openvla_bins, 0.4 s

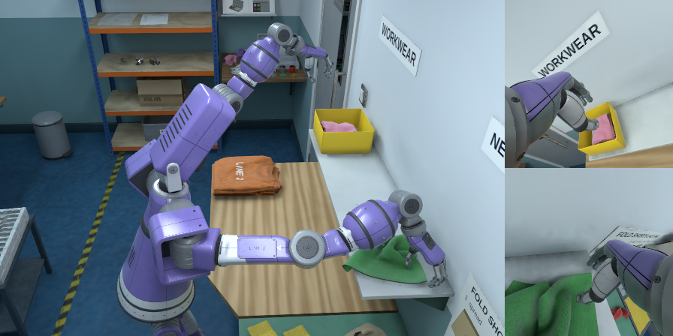R 478 290 1248, -7 79 60, 74 45 -50, 64, tips 15 8 124, 21 86 125, 4 86 125, -13 87 122. L 244 -327 1583, 26 76 60, -94 34 -2, 39, tips 15 -19 124, 21 -74 126, 4 -74 126, -12 -75 122. Base. Camera 2141, 1 -83 -56

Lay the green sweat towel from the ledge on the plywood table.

129 130 130 128 128 128 169 128 128 128 128 128 128 128 128 128 128 128 128 128 128 128 128 128 128 105 128 128 128 128 128 128 128 128 128 128 128 128 128 128 128
